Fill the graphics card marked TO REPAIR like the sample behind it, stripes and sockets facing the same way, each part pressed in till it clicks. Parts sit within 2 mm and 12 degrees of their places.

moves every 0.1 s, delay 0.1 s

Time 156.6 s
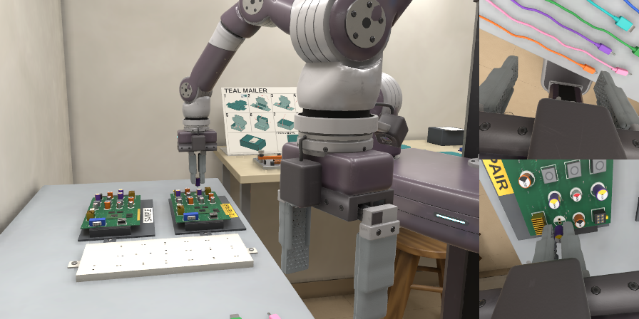C510 R472568532500600500402500479011e513463501 L520548347501600500452501588094e568445368

R501499499
hold
hold
R501503500
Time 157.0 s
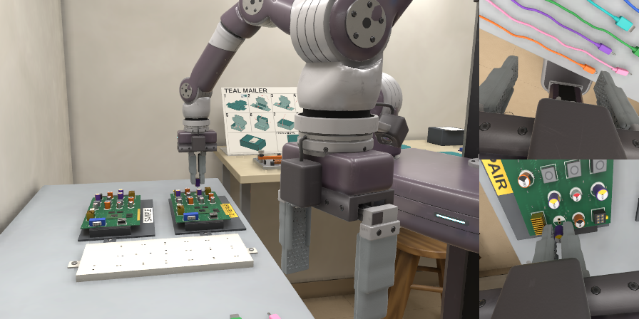C510 R472568532499600501402500479011e513463501 L520548347501600500452501588094e568445368

R501508499
R501508499
R501506500
R501505500
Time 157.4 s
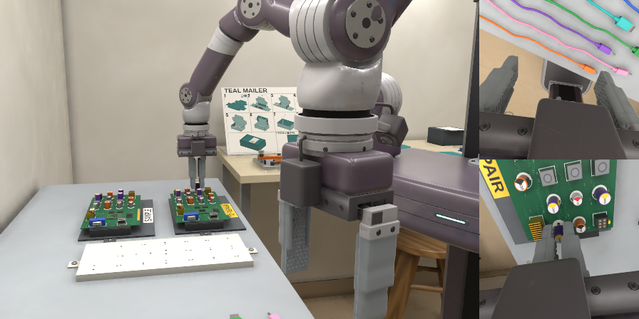C510 R471572532500600500402500479011e511465502 L520548347501600500452501588094e568445368

R501506500
R501508500
R501509499
R501505500
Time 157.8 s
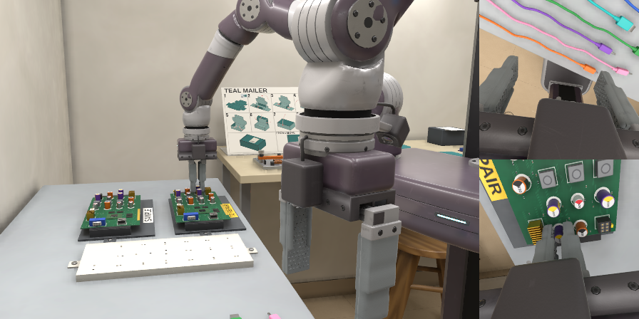C510 R472573532499600501402499479011e511466503 L521548347501600500452500588094e568445368

R501500500
R501499500
hold
hold
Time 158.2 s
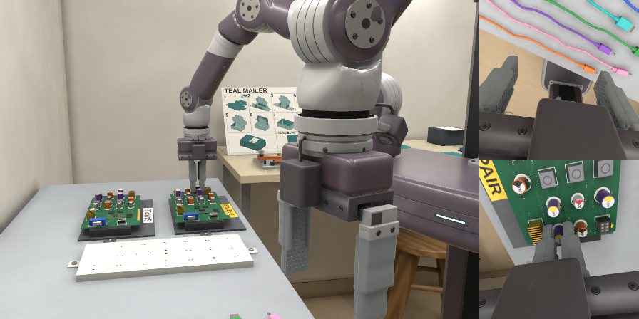C510 R472573532499600501402499479011e511466503 L520548347501600500452501588094e568446368

R501499500500500500510
R501499500500500500504
R501494500
R502485500
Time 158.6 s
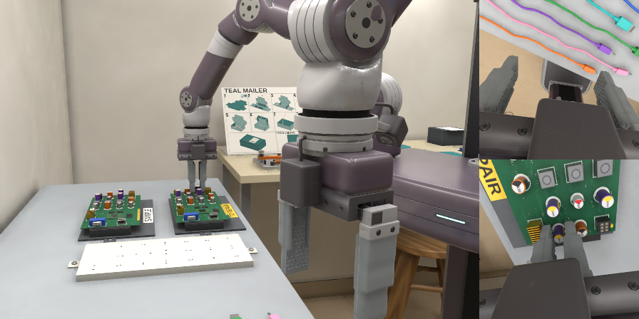C510 R471573532499600501402500479015e511466502 L520548347501600500452501588094e568446368

R507472500
R516459502500502500500
R528454505499506500500
R542456508499510500500
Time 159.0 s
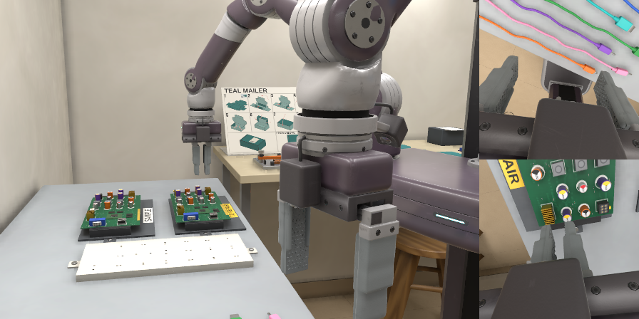C510 R478557533499600500401499483015e520455499 L520548347501600500452501588094e568445368

R550463510500512499500
R551473509500512499500
R542483507499510499500
R527490504499507499500
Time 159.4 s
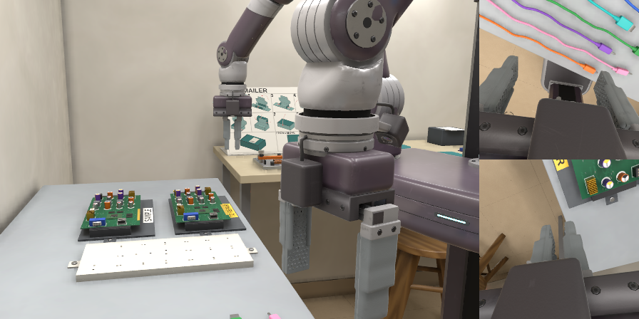C510 R498545537498600500400498500015e534445496 L520548347501600500452501588094e568446368

R514495502500504499500
R506499501
hold
hold
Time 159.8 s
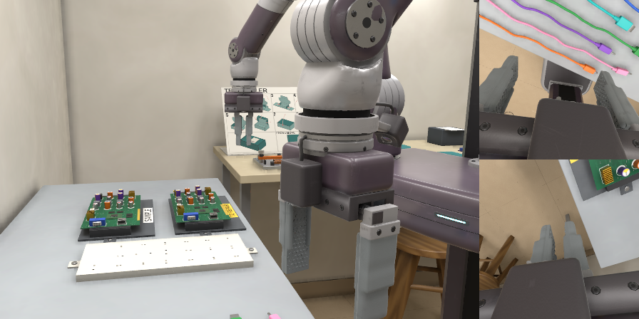C510 R501545538499600500400499503015e536445495 L520548347501600500452501588094e568446368

hold
hold
hold
hold
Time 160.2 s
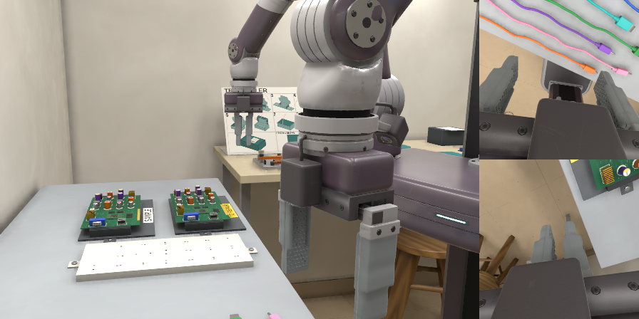C510 R501544538499600500400499503015e536445495 L520548347501600500452501588094e568445368

hold
hold
hold
hold
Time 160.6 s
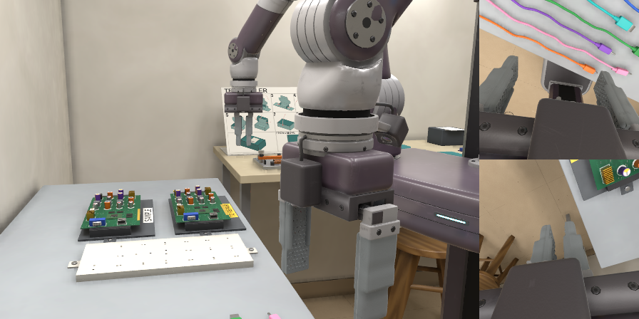C510 R501545538499600500400499503015e536445495 L520548347501600500452501588094e568445368

done
